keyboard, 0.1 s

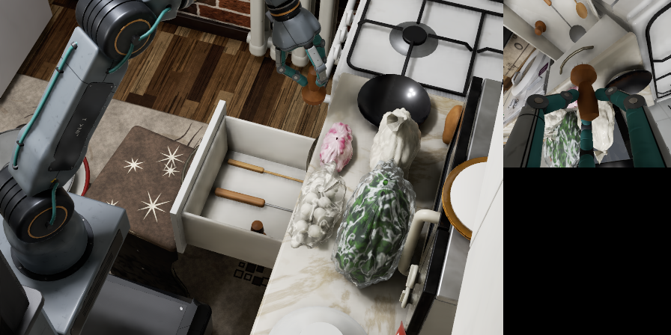R 112 1214 998, 37 88 -30, 93 -37 8, 28, tips 0 -22 146, 20 10 146, -19 10 145. Camera 1703, -1 84 54, 100 1 0

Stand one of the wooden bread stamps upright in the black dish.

> d13 r5 w2 q4 x15
